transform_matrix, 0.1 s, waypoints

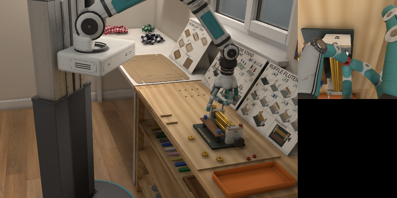R 588 260 123, 1 0 -100, 97 -24 1, 7, tips 0 -13 131, 89 -29 145, 7 9 131, -7 9 131, -89 -29 145. Base. Camera 838 -1255 792, -35 85 -40, 92 39 3
matrix: 0.242 0.970 0.008 0.588 0.970 -0.242 0.002 0.260 0.004 0.008 -1.000 0.123; gripper: 0.007; thumb: 0.000 -0.013 0.131; index: 0.089 -0.029 0.145; middle: 0.007 0.009 0.131; ring: -0.007 0.009 0.131; little: -0.089 -0.029 0.145
base: 0.000 0.000 0.000

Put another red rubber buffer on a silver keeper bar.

matrix: 0.237 0.971 -0.001 0.588 0.971 -0.237 0.001 0.260 0.001 -0.001 -1.000 0.118; gripper: 0.000; thumb: 0.000 -0.007 0.127; middle: 0.003 0.004 0.127; ring: -0.002 0.004 0.127; little: -0.090 -0.029 0.145
